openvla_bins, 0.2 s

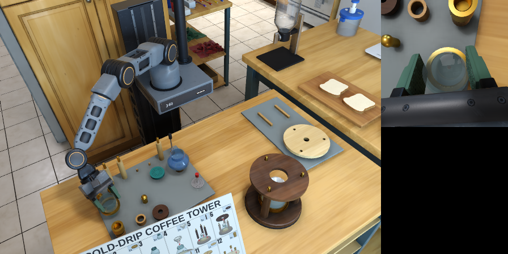R -285 261 1056, 53 82 20, -66 55 -51, 57. Base. Camera 1837, -7 -72 -69

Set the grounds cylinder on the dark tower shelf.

129 113 113 128 128 128 128 128 128 128
